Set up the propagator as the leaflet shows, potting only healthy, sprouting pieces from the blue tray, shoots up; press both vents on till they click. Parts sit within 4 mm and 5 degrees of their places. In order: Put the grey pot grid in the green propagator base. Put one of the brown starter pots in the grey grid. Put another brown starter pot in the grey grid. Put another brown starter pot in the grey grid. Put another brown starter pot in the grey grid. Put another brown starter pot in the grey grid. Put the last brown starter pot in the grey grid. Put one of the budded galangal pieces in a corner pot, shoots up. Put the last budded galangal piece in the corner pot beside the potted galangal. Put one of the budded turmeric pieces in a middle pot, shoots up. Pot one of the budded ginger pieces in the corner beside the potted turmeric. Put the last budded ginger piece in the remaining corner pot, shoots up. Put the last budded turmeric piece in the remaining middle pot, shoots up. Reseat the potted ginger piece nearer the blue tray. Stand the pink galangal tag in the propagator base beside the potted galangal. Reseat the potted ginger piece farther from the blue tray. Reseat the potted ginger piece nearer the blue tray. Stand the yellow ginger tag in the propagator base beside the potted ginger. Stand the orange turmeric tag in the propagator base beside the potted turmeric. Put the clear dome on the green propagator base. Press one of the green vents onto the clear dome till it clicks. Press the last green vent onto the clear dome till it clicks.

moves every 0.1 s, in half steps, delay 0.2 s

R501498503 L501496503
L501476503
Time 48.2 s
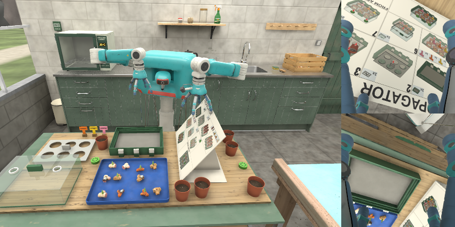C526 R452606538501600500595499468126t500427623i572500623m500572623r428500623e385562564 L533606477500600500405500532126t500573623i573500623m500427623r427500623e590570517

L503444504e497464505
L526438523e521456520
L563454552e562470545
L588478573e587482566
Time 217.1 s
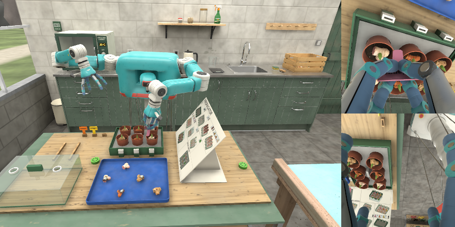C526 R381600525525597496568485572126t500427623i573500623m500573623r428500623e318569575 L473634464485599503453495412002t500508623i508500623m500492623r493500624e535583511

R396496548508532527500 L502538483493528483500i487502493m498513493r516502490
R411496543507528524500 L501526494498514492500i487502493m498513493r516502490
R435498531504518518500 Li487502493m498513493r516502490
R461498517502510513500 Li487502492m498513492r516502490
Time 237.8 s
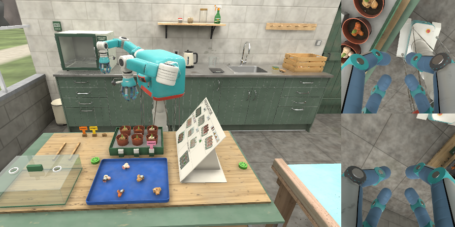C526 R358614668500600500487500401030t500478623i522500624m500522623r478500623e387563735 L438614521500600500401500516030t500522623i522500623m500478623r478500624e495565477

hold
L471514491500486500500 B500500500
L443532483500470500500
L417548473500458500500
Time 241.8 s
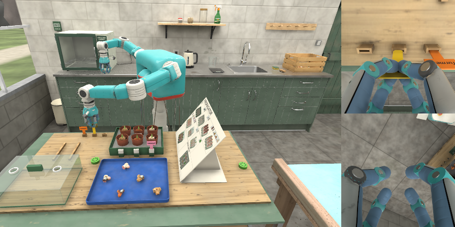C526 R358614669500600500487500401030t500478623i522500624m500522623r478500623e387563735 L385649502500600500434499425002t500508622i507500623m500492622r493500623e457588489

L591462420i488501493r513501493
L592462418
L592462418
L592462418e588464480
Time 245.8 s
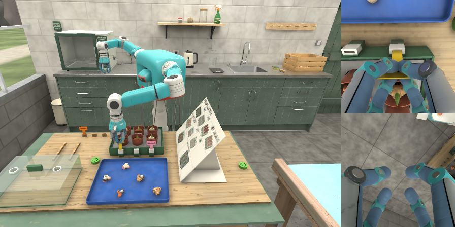C526 R358614669500600500487500401030t500478623i522500624m500522623r478500623e387562735 L435647457500600500432499426002t500508623i507500623m500492622r493500623e503579475

L502508501i488503493r512503493
L500508500i488503493r512503493
Li488503493r512503493
L502500501i488503493r512503493
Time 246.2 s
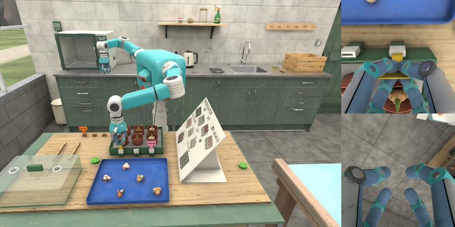C526 R358614669500600500487500401030t500478623i522500624m500522623r478500623e387562735 L435650457500600500432499426002t500508623i507500623m500492622r493500623e503580475

Li488503493r512503493
Li488503493r512503493
Lt500493496i490503494m500508495r511503494
Lt500497498i496501498m500503498r505501498
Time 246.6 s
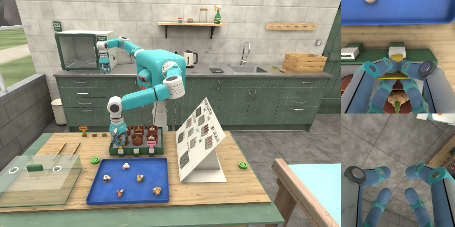C526 R358614669500600500487500401030t500478623i522500624m500522623r478500623e387562735 L435651457500600499432499426002t500508623i507500623m500492622r493500623e503580475

L502500501t500501500i501500500m500499500r499500500
Lt500502500i502500500m500498500r498500500
L502498501t500503500i503500500m500497500r497500500
L500496500t500504500i504500500m500496500r496500500
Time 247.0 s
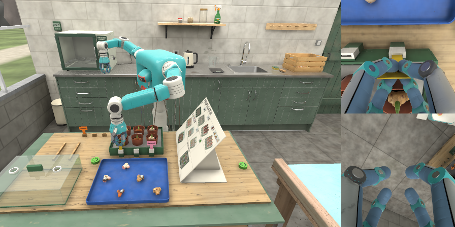C526 R358614669500600500487500401030t500478623i522500624m500522623r478500623e387562735 L435651457500600499432499426005t500509623i509500623m500491623r491500624e503580475

L500492500t500511500i511500500m500489500r488500499
L500480500t500511500i511500500r488500499
L500468500t500508500m500492501r491500500
L488456509
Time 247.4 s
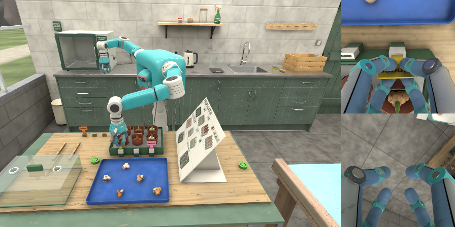C526 R358614669500600500487500401030t500478623i522500624m500522623r478500623e387563735 L435650457500600500432500426018t500516623i515500623m500484622r485500623e503580475

L469450524
L437466545
L411488563
L396502573
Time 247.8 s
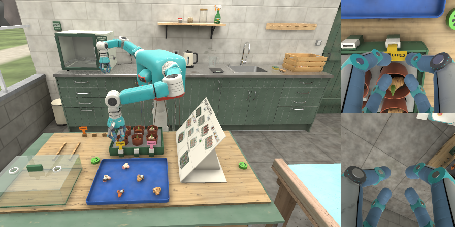C526 R358614669500600500487500401030t500478623i522500624m500522623r478500623e387562735 L430641460499600499432499426029t500522623i521500623m500479623r479500623e498578475

L395506575500498500500
L395508575
L396508573
L394508574
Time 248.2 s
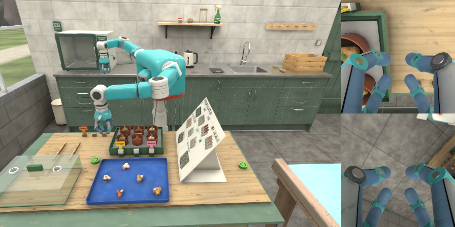C526 R358614669500600500487500401030t500478623i522500624m500522623r478500623e387562735 L407642476500600500433500426029t500522623i522500623m500479623r479500623e476583479

L395508575
L399508573500498500500
L406508567
L426506556
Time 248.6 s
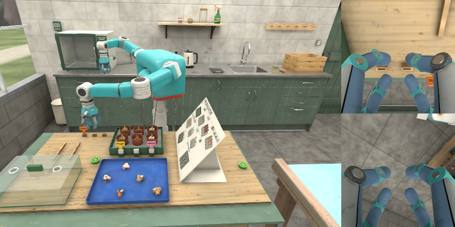C526 R358614669500600500487500401030t500478623i522500624m500522623r478500623e387562735 L383645492500600500433500426029t500522623i522500623m500479623r479500623e452587492

L448502540
L473500520
L492498507
hold
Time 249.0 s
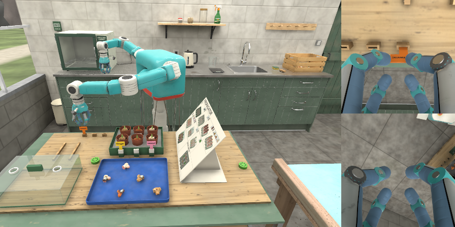C526 R358614669500600500487500401030t500478623i522500624m500522623r478500623e387562735 L368646503500600500434501425029t500522623i522500623m500479623r479500623e440588505

hold
L502520501t500498500i498500500m500503500r502500500
L502544501t500496500i496500500m500505500r505500500
L502546501t500496500i496500500m500505500
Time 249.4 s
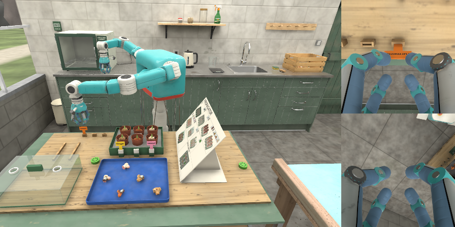C526 R358614669500600500487500401030t500478623i522500624m500522623r478500623e387562735 L368647503500600500434500425029t500522623i522500623m500479623r479500623e440589505

L503534499t500496500i495500500m500505500r505500500
L502518501t500496500i495500500m500505500r505500500
L502504501t500496500i495500500m500506500r505500500
Lt500496500i495500500m500506500r505500500
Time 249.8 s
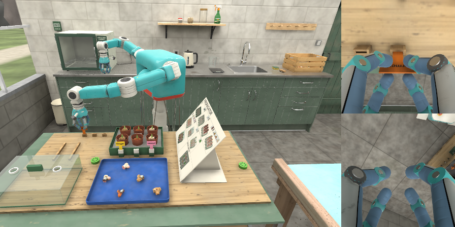C526 R358614669500600500487500401030t500478623i522500624m500522623r478500623e387563735 L368656503500600500434500425019t500517623i517500623m500484623r484500623e439593507

Lt500496500i495500500m500506500r506500500
Lt500496500i495500500m500506500r506500500
Lt500496501i495500500m500506500r506500500
Lt500496500i495500499m500506499r506500499
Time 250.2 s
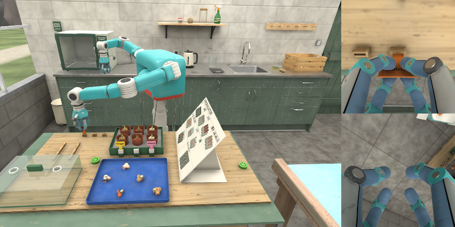C526 R358614669500600500487500401030t500478623i522500624m500522623r478500623e387562735 L368657503500600500434500425008t500512623i512500623m500490624r489500624e439593507

Lt500499499i497500499m500504498r503500498
Lt500496497i493500496m500509495r508500495
Lt500493495i488500493m500514491r513500492
Lt500491495i486500492m500515491r514500492
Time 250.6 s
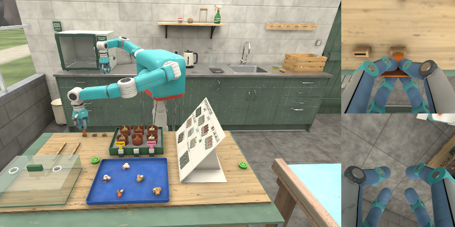C526 R358614669500600500487500401030t500478623i522500624m500522623r478500623e387562735 L368656503500600500434500425004t500510623i510500624m500492625r492500624e439593507

Lm500515491
Lt500493496
Li488500493r513500492
L502494501
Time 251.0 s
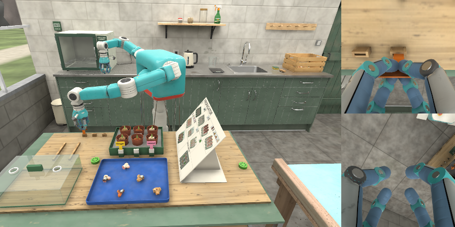C526 R358614669500600500487500401030t500478623i522500624m500522623r478500623e387562735 L368656503500600500434500425002t500509622i508500623m500493624r493500623e439593507

L502488501
L502482501
L502478501
L505466498
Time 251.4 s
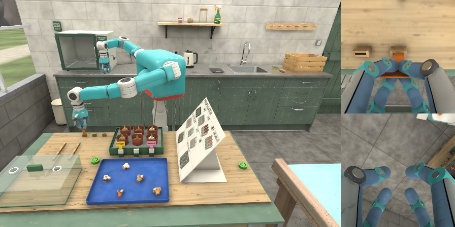C526 R358614669500600500487500401030t500478623i522500624m500522623r478500623e387562735 L368655503500600500434500425002t500509622i508500623m500493624r493500623e440592506

L515448492
L541440479
L572446464
L595456451
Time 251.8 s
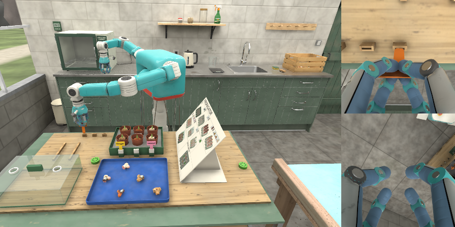C526 R358614669500600500487500401030t500478623i522500624m500522623r478500623e387562735 L370647502500600500434500425002t500509622i508500623m500493624r493500623e444587500

L605464445
L605470445
L604470447
L604470447
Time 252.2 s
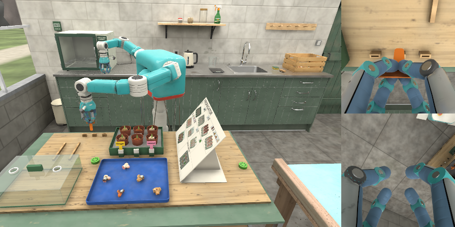C526 R358614669500600500487500401030t500478623i522500624m500522623r478500623e387563735 L391638491499600500434499425002t500509622i508500623m500493624r493500623e466582484

L604470447
L605470445
L604470447
L605472445
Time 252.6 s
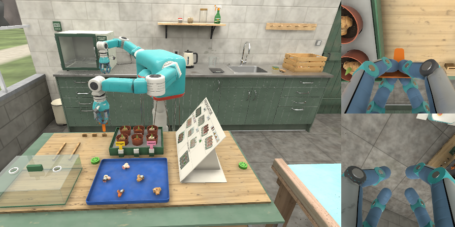C526 R358614669500600500487500401030t500478623i522500624m500522623r478500623e387563735 L414632479500600500434500425002t500509622i508500623m500493624r493500623e489577476

L605474445
L605484445
L602502446
L588528455
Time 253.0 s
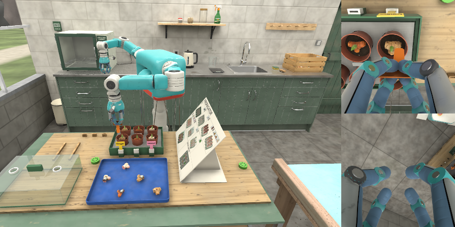C526 R358614669500600500487500401030t500478623i522500624m500522623r478500623e387563735 L437627467500600500434500425002t500509622i508500623m500493624r493500623e511570477

L568560467
L540570481
L516558491
L504536497
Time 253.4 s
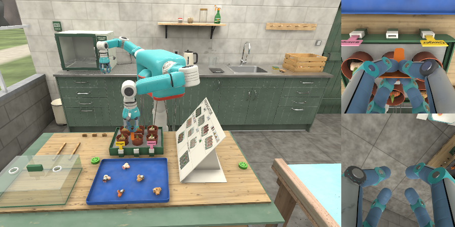C526 R358614669500600500487500401030t500478623i522500624m500522623r478500623e387563735 L454636459500600500434500425002t500509622i508500623m500493624r493500623e522568479

L502514501
hold
hold
hold
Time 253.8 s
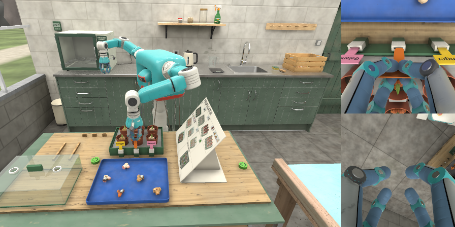C526 R358614669500600500487500401030t500478623i522500624m500522623r478500623e387562735 L455643458500600500434500425002t500509622i508500623m500493624r493500623e521570479

L501498503
L501498507
L501500507
L501504503t500494497i488499493m500515490r512499493
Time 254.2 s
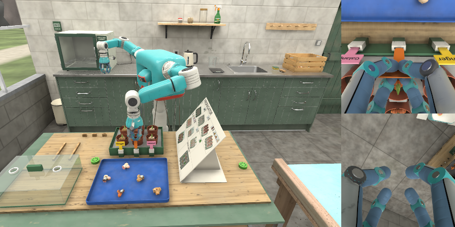C526 R358614669500600500487500401030t500478623i522500624m500522623r478500623e387562735 L455643458500600500434500425002t500509622i508500623m500493624r493500623e521570479

L502506501502500501500
L502508501e496494500
L502508501e496494500
L500506500e498504499
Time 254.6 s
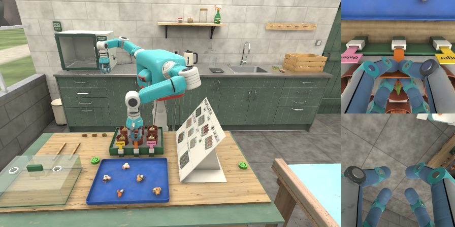C526 R358614669500600500487500401030t500478623i522500624m500522623r478500623e387563735 L455644459500600501434500425002t500509622i508500623m500493623r493500623e521569479

L502510501
L502498501
hold
hold
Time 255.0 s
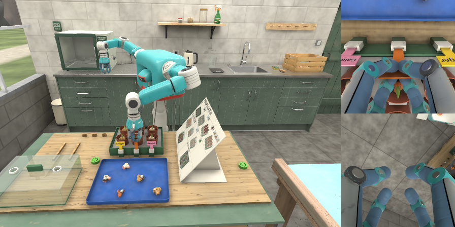C526 R358614669500600500487500401030t500478623i522500624m500522623r478500623e387563735 L455645459499600500434500425001t500508622i508500622m500493623r493500623e521570479

hold
hold
hold
hold
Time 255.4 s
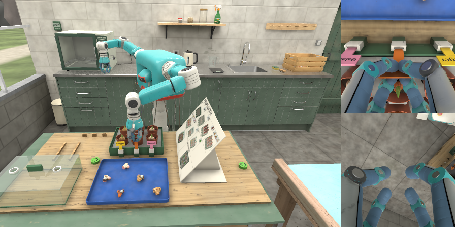C526 R358614669500600500487500401030t500478623i522500624m500522623r478500623e387563735 L455645459500600500434500425002t500509622i508500623m500493623r493500623e521570479

L501494498
L499492497
hold
L500498500
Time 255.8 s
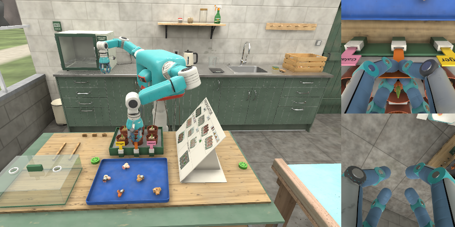C526 R358614669500600500487500401030t500478623i522500624m500522623r478500623e387563735 L455645459500600500434500425002t500509622i508500623m500493623r493500623e521570479

L502502501
L502506501
L502508501
L502508501
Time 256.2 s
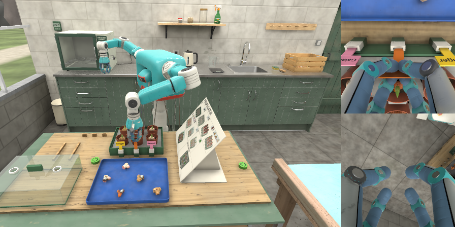C526 R358614669500600500487500401030t500478623i522500624m500522623r478500623e387563735 L455645458500600500434500425002t500509622i508500623m500493623r493500623e521570479

L502508501
L502508501
L500508500
L500508500
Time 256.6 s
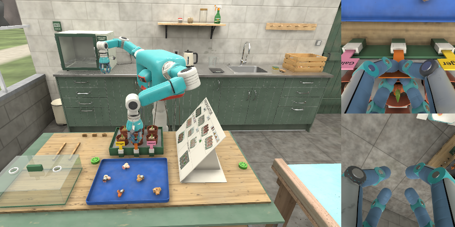C526 R358614669500600500487500401030t500478623i522500624m500522623r478500623e387563735 L455648459500600500434500425002t500509622i508500623m500493623r493500623e520571478

L502510501i488499493r512499493
L502508501i488499493m499515491r512499493
L502504501i488499493m499515491r512499493
Li488499493m499515491r512499493
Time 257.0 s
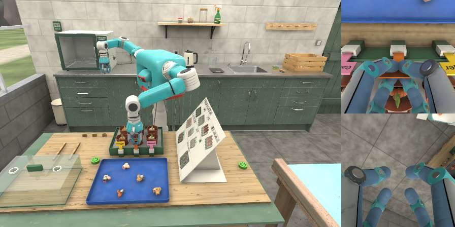C526 R358614669500600500487500401030t500478623i522500624m500522623r478500623e387563735 L455650458500600500434500425002t500509622i508500623m500493623r493500623e520572478

Li488499493m499515491r512499493
Li488499493m499515491r512499493
Lt500495497i491499495m500511494r509499495
L500498500t500499500i497500499m500503499r503500499
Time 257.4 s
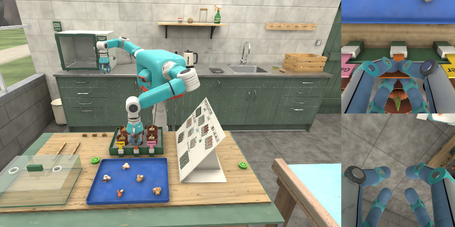C526 R358614669500600500487500401030t500478623i522500624m500522623r478500623e387563735 L455651458500600500434500425002t500509622i508500623m500493623r493500623e520572478

L500500500t500501500i501500500m500499500r499500500
Lt500502500i502500500m500498500r498500500
L502498501t500504499i503500499m500497499r497500499
L502496501t500505500i505500500m500495500r495500500
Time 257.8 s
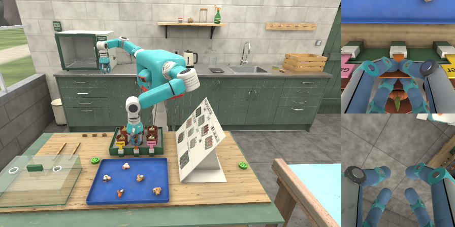C526 R358614669500600500487500401030t500478623i522500624m500522623r478500623e387563735 L455651458500600500434500425004t500510623i509500623m500492624r492500623e520572478

L502490501t500513500i513500500m500485499r486500499
L500476500t500509501i511500501m500488500r488500500
L498462504i508500501
L495452518i503500500m500497500
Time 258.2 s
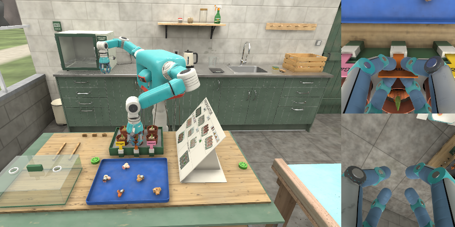C526 R358614669500600500487500401030t500478623i522500624m500522623r478500623e387563735 L455649459500600500434500425021t500518622i517500623m500484623r484500623e520571478

L488446534r499500500
L482442549
L477440558
L480454549
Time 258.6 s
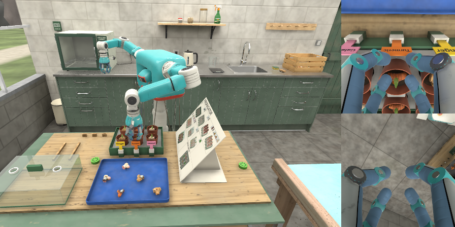C526 R358614669500600500487500401030t500478623i522500624m500522623r478500623e387563735 L453639464500600500434500425030t500522623i522500623m500479623r478500623e521567479

L486468534
L495484518
L500494504
hold
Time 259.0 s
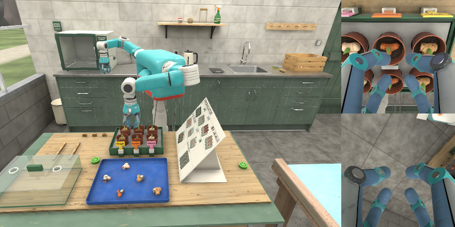C526 R358614669500600500487500401030t500478623i522500624m500522623r478500623e387563735 L449631473500600500434500425030t500522623i522500623m500479623r478500623e520566479

hold
B501500499
B508500495
B519500487
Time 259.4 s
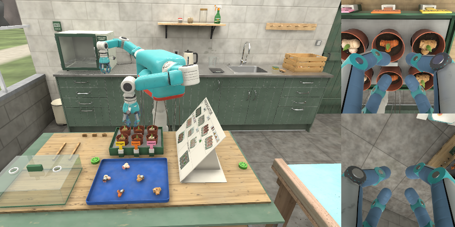C526 R358614669500600500487500401030t500478623i522500624m500522623r478500623e387563735 L449630473500600500434500425030t500522623i522500623m500479623r478500623e520566479

B531500483
B542500479
L496500498 B551500471
R500498500 B557500465
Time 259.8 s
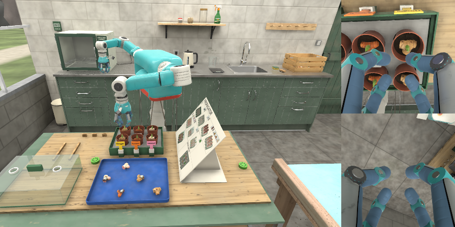C526 R352614671500600500482500402030t500478623i522500624m500522623r478500623e382563735 L432630471500600500430500429030t500522623i522500623m500479623r478500623e499566471

B560499462
B562498459
B561497462
B554497469
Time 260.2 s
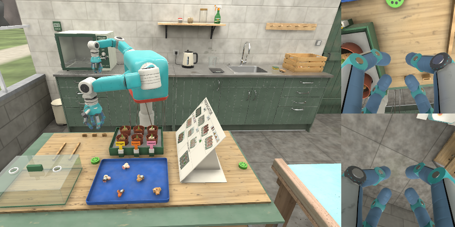C526 R336614673500600500470500404030t500478623i522500624m500522623r478500623e374563734 L392630465500600501422500437030t500522623i522500623m500479623r478500623e457566458

B547496478
B537495490
B526494503
R504496500 L507496499 B512493513
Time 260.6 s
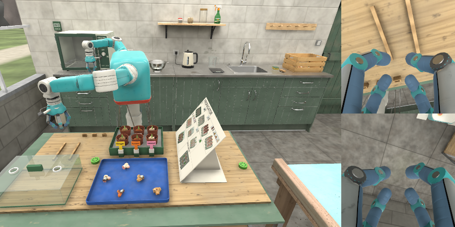C526 R323614680500600500458500409030t500478623i522500624m500522623r478500623e370563735 L351631466500600501414500448030t500522623i522500623m500479623r478500623e419566450

hold
hold
hold
hold
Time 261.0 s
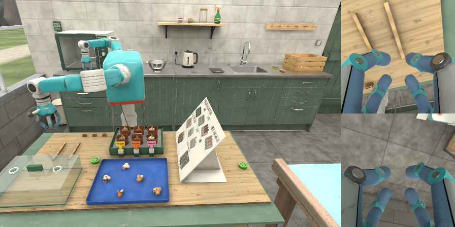C526 R318614678500600500459500409030t500478623i522500624m500522623r478500623e364563733 L349630465500600501415500447030t500522623i522500623m500479623r478500623e419566450

hold
hold
hold
hold
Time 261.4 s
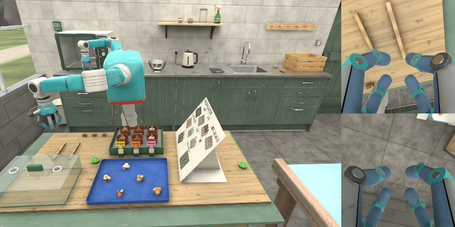C526 R317614678500600500459500409030t500478623i522500624m500522623r478500623e364563733 L349631464500600501415500447030t500522623i522500623m500479623r478500623e419566450

hold
L506496469500496500500t500506500i506500500m500493500r494500500 B500500500
L515492435500490500500t500510500i510500500m500490500r490500500
L519490406500486500500
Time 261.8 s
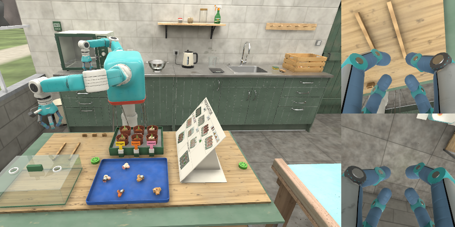C526 R317614678500600500459500409030t500478623i522500624m500522623r478500623e364563733 L349631464500600501415500447030t500522623i522500623m500479623r478500623e420566450

L523490392500486500500
L525488384498484499500m500497500
L523488383498484499500
L523488383500484500500
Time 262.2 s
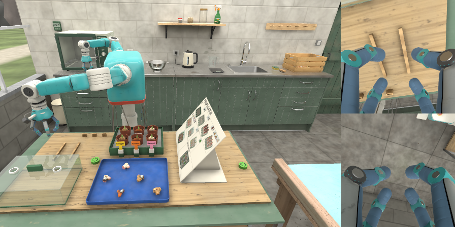C526 R317614678500600500459500409030t500478623i522500624m500522623r478500623e364563733 L354629442500600501421501438049t500532623i531500623m500469623r469500623e424564451

L522488384500484500500
L521488391497486501500
L520490401497486501500
L514492424498490499500
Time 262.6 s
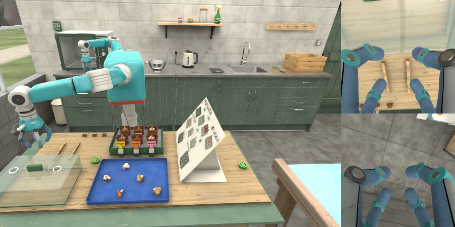C526 R317614678500600500459500409030t500478623i522500624m500522623r478500623e364563733 L358626417500600501429501429050t500532623i532500623m500468623r468500623e421567450

L510494448498494499500
L505496473497496501500
hold
hold
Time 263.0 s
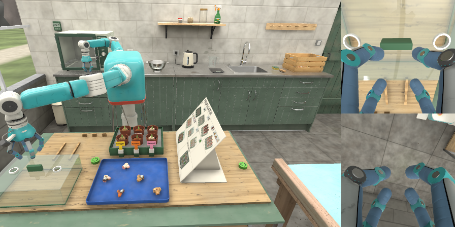C526 R317614678500600500459500409030t500478623i522500624m500522623r478500623e364563733 L361625402500600501434500425050t500532623i532500623m500468623r468500623e415571450

hold
L502520501t500496500i497500500m500504500r503500500
L504546502t500495500i496500500m500505500r504500500
L504560502501500498500t500495500i496500500
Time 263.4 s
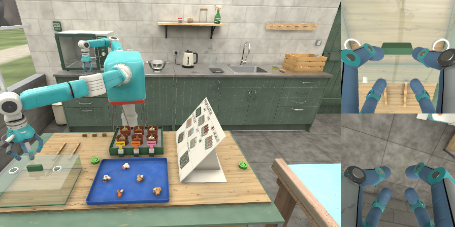C526 R317614678500600500459500409030t500478623i522500624m500522623r478500623e364563733 L361626401500600500435499424050t500532623i532500623m500468623r468500623e415571450

L503562504t500495500i496500500m500505500r504500500
L503550504t500495500i496500500m500505500r504500500
L503534504t500495500i496500500m500505500r504500500
L502516501t500495500i496500500m500505500r504500500
